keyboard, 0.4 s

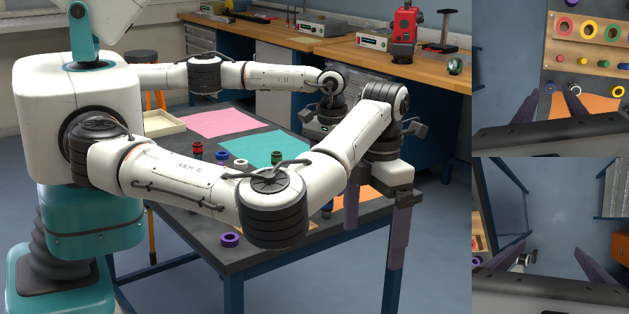R 232 513 829, 0 100 0, 35 0 -94, 128. L 209 568 1170, -1 100 0, -73 0 68, 60. Base. Camera 628, -1 39 92, 100 2 0

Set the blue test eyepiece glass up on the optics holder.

L> f8
